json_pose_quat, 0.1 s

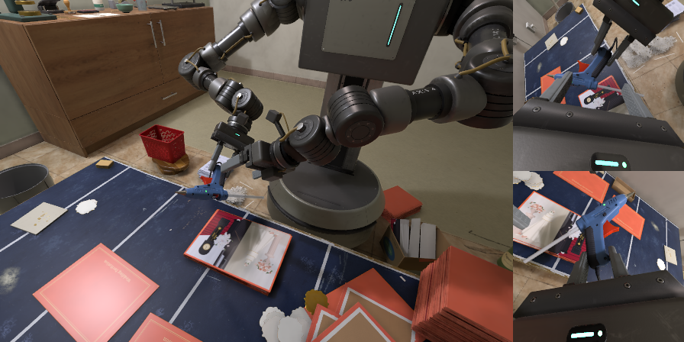R 540 -241 161, 78 0 -62, 41 -74 53, 36. L 569 -155 208, -3 -76 -64, -71 47 -52, 90. Camera 981 72 572, -72 -33 -61, -44 90 3
{"right": {"position": [0.540, -0.241, 0.161], "rotation": [0.158, 0.841, 0.321, 0.406], "gripper": 0.036}, "left": {"position": [0.569, -0.155, 0.208], "rotation": [0.176, 0.343, -0.839, 0.384], "gripper": 0.090}}

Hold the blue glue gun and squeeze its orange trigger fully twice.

{"right": {"position": [0.533, -0.229, 0.170], "rotation": [0.155, 0.819, 0.380, 0.400], "gripper": 0.026}, "left": {"position": [0.569, -0.158, 0.206]}}
